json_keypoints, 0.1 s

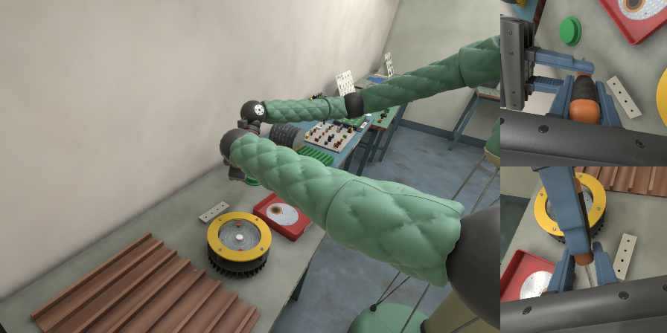R 843 -162 187, 8 71 -70, 99 -11 0, 25. L 845 -142 206, -7 -66 -75, 8 74 -67, 27. Base. Camera 841 551 658, -2 -85 -53, -100 -3 9
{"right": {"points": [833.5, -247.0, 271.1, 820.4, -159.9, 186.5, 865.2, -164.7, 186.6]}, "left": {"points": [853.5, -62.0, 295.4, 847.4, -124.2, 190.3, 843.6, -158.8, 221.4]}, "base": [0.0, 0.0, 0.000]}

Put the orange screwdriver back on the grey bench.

{"right": {"points": [834.0, -247.5, 271.2, 824.0, -160.7, 186.7, 862.4, -164.8, 186.8]}, "left": {"points": [853.4, -62.0, 295.7, 845.9, -133.8, 199.3, 844.3, -149.0, 212.9]}}
